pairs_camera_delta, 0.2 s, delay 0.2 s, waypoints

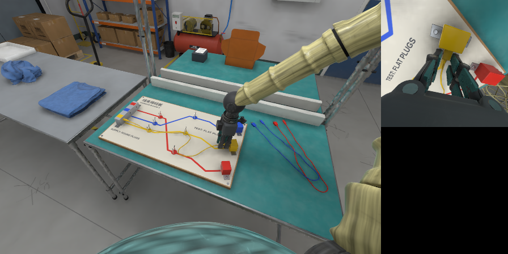R 155 76 795, -6 74 67, 3 67 -74, 22. Camera 660, 0 -70 -71

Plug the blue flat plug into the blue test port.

position x=-2 y=+0 z=+0 rotation rx=+0.1 ry=-0.1 rz=-0.7 grip=+7
